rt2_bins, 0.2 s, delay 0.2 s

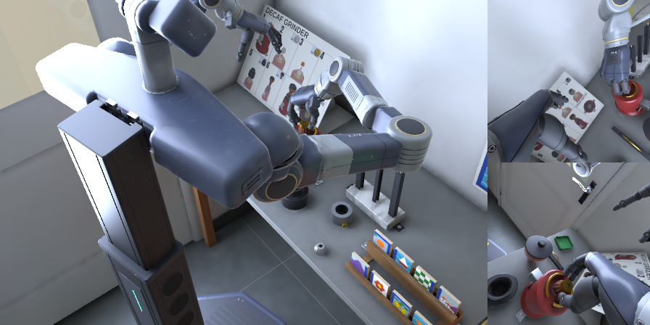R 477 1 956, -1 -1 -100, -9 100 -1, 30, tips 15 24 124, 24 69 125, 6 69 125, -10 41 64, -22 40 57. L 516 188 1094, 0 0 -100, -83 56 0, 96, tips 15 12 123, 21 -106 124, 4 -106 125, -13 -107 122, -28 -104 102. Base. Camera -432 -672 1981, 48 50 -72, 65 -75 -8

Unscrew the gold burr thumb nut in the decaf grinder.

0 128 127 128 128 129 78 175 128 128 128 128 128 128 128 128 128 128 128 128 129 128 129 128 128 128 128 128 128 0 128 128 128 128 128 128 128 128 128 128 128 128 128 128 128 128 128 128
